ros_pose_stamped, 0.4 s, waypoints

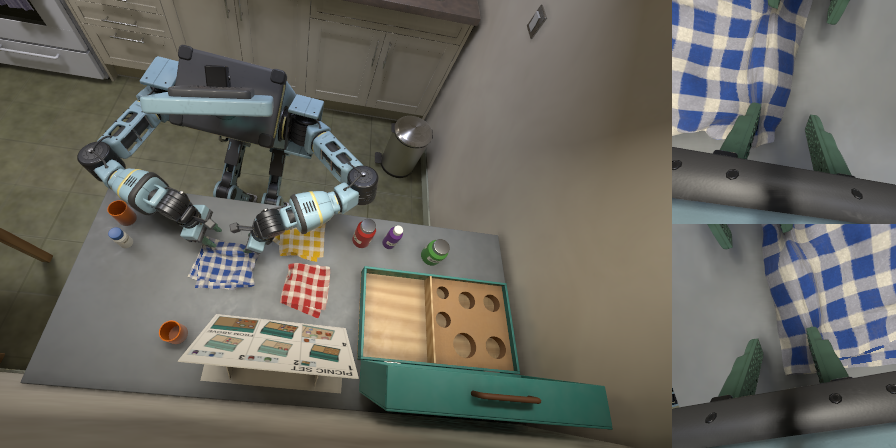R 527 52 48, -2 39 -92, 100 3 0, 48. L 519 170 49, 1 -39 -92, -100 -4 0, 48. Base. Camera 899 404 1111, -44 3 -90, -20 97 13
right_pose: {position: {x: 0.5274, y: 0.0519, z: 0.0483}, orientation: {x: -0.681, y: -0.705, z: -0.136, w: 0.143}}
right_gripper: {position: 0.0475}
left_pose: {position: {x: 0.5192, y: 0.1699, z: 0.0494}, orientation: {x: 0.707, y: -0.678, z: 0.144, w: 0.140}}
left_gripper: {position: 0.0483}
base: {forward: 0.0000, left: 0.0000, turn_left: 0.000}

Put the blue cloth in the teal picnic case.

right_pose: {position: {x: 0.5381, y: 0.0519, z: 0.0334}, orientation: {x: -0.687, y: -0.699, z: -0.149, w: 0.130}}
right_gripper: {position: 0.0555}
left_pose: {position: {x: 0.5312, y: 0.1697, z: 0.0357}, orientation: {x: 0.698, y: -0.688, z: 0.148, w: 0.130}}
left_gripper: {position: 0.0563}
base: {forward: 0.0001, left: 0.0000, turn_left: 0.000}
